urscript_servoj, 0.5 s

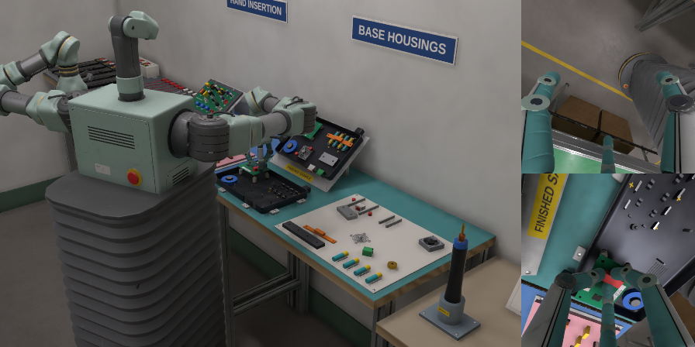R joints 82 17 -92 77 -129 103 53, 555 -65 835, -1 -1 -100, -91 41 1, 11, tips 0 -13 145, 11 6 146, -13 7 146. L joints 113 97 -79 138 -127 151 -72, 220 422 1041, 0 0 -100, 56 -83 0, 142, tips 0 82 147, 71 -41 147, -71 -41 147. Torso joints 329. Base. Camera -1076 -987 1711, 78 44 -44, 48 -88 -2
servoj([1.4320, 0.2900, -1.5982, 1.3513, -2.2431, 1.7953, 0.9294]) # right
rq_move(235) # right
set_thumb([0.000, -0.013, 0.145]) # right
set_index([0.011, 0.006, 0.146]) # right
set_middle([-0.013, 0.007, 0.146]) # right
servoj([1.9780, 1.6881, -1.3760, 2.4167, -2.2250, 2.6347, -1.2487]) # left
rq_move(0) # left
set_thumb([0.000, 0.082, 0.147]) # left
set_index([0.071, -0.041, 0.147]) # left
set_middle([-0.071, -0.041, 0.147]) # left
set_torso([0.329])
set_base([0.000, 0.000, 0.0000])

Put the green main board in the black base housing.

servoj([1.4059, 0.2831, -1.6028, 1.3316, -2.2518, 1.7703, 0.9306]) # right
rq_move(254) # right
set_thumb([0.000, 0.000, 0.138]) # right
set_index([-0.010, -0.002, 0.133]) # right
set_middle([0.007, -0.001, 0.135]) # right
servoj([1.9767, 1.6852, -1.3786, 2.4134, -2.2252, 2.6319, -1.2473]) # left
set_base([0.000, 0.000, 0.0002])
